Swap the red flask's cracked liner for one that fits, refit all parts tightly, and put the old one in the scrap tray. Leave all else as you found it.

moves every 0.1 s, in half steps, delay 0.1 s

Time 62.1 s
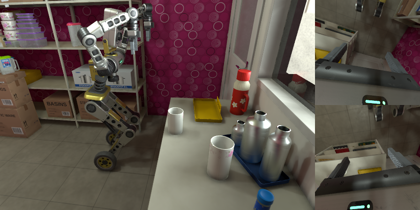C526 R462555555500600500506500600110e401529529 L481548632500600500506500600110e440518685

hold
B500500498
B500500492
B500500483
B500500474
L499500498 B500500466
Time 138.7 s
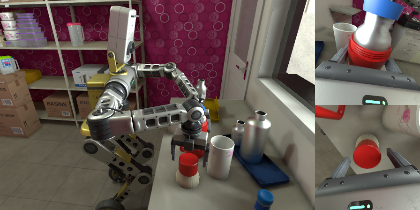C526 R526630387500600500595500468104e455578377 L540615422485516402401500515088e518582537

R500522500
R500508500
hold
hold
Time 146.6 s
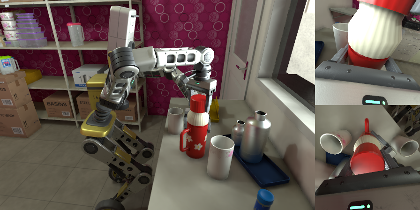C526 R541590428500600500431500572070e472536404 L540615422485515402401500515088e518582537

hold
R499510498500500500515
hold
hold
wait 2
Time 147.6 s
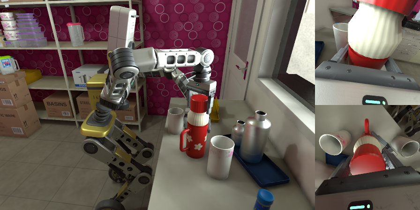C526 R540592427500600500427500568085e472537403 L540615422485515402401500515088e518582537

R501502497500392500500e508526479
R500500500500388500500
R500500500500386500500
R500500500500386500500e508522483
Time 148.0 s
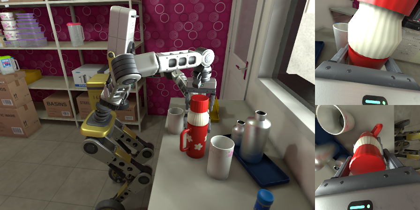C526 R541592427500600500400500497085e474541400 L540615422485515402401500515088e518582537

R500500500500388500500
R500500500500388500500
R498500501500386500500e508522488
R500500500500386500500
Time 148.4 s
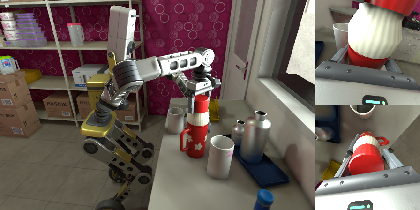C526 R541591427500600500443500418085e476546397 L540615422485515402401500515088e518582537

R500502500500388500500
R500500500500388500500
R500500500500386500500e507520491
R500500500500386500500
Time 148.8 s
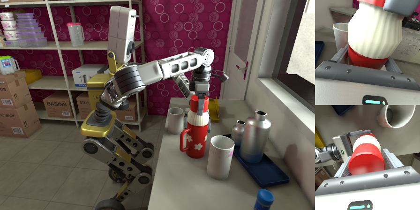C526 R540591427500600500512500401085e477549395 L540615422485515402401500515088e518582537

R500502500500386500500
R500500500500386500500
R500500500500388500500e508516494
R500500500501388502500e503508497
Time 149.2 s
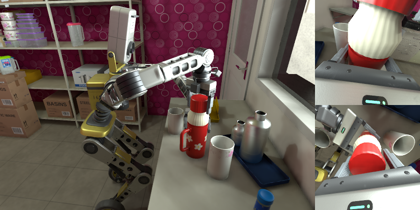C526 R541592427500600500587500451085e478552394 L540615422485515402401500515088e518582537

R500500500501386502500
R500498500500386500500
R500500500500386500500e497498499
R500502500500388500500
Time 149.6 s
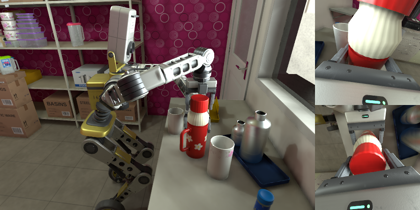C526 R540591427500600500598500521085e478552394 L540615422485515402401500515088e518582537

R500500500500388500500
R500500500500394500500e498498501
R500500500500432500500
R500500500500474500500
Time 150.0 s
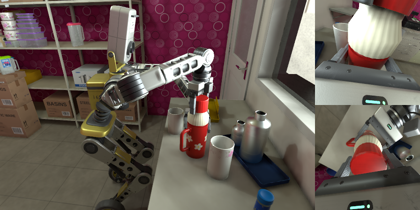C526 R541592427500600500555500583085e478552394 L540615422485515402401500515088e518582537

hold
hold
R500500500500502500483
hold
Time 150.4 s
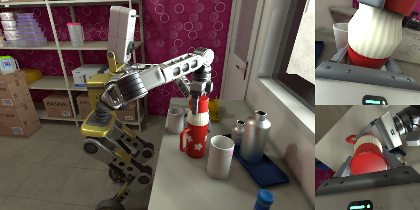C526 R541592427500600500551500586083e478552394 L540615422485515402401500515088e518582537

hold
hold
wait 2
R499500498500508500500
R499500498500546500500
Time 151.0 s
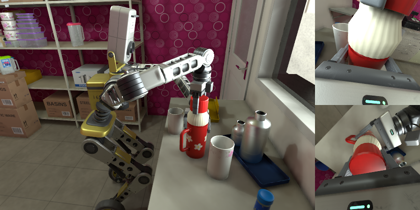C526 R541592427500600500556499583072e478552394 L540615422485515402401500515088e518582537

R499500498500588500500
R500500500500610500500
R500500500500614500500
R500500500500614500500e494486507
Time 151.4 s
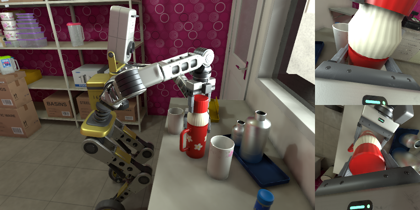C526 R541592427500600500598500519072e477549395 L540615422485515402401500515088e518582537

R500500500500614500500
R500500500500614500500
R499500498500614500500
R500500500500612500500e493484509
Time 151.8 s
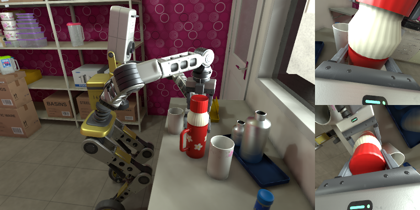C526 R540592427500600500580500440072e475545397 L540615422485515402401500515088e518582537

R500500500500612500500
R500500500500614500500
R499500498500614500500
R499500498500614500500e494482511
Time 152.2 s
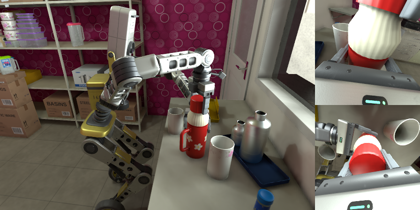C526 R540592427500600501520501402072e474541400 L540615422485515402401500515088e518582537

R500500500498614501500e499496503
R500500500498614501500
R499500498500614500500e501500502
R499500498500614500500e499502498
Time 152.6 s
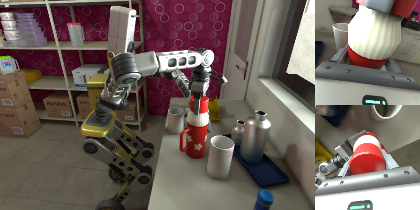C526 R540592427500600501433501426072e473539401 L540615422485515402401500515088e518582537

R501500497498612501500e502504499
R499500498498614501500e502502499
R499500498498614501500e500500500
R499500498500614500500e500498500
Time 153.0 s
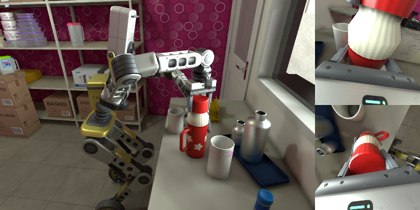C526 R541592427500600501401500489072e473540401 L540615422485515402401500515088e518582537

R499500498498614501500e499496503
R499500498498614501500
R499500498498606501500
R499500498498568501500
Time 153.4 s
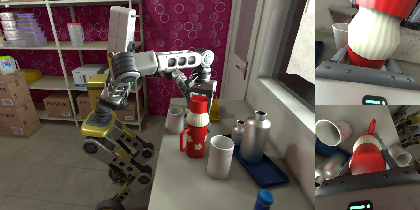C526 R541592427500600500424500565072e472537403 L540615422485515402401500515088e518582537

hold
hold
hold
R499500498500500500514
hold
